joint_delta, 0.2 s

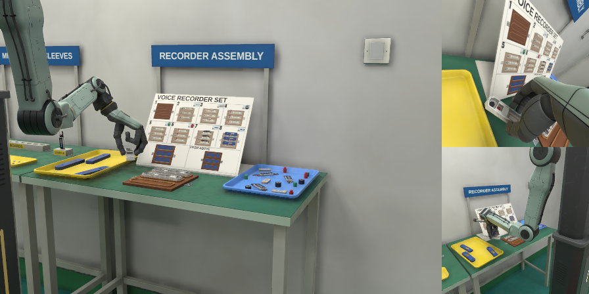R joints -15 5 101 -33 -90 63, 566 24 73, 0 1 -100, 61 -80 -1, 28, tips 19 32 149, 31 79 150, 9 79 150, -13 49 71. Torso joints 732. Base. Camera -740 -928 399, 90 40 -19, 41 -91 1

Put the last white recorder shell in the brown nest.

R571422587559580351485t501507498i500497499m500497499r500500501 B500500500
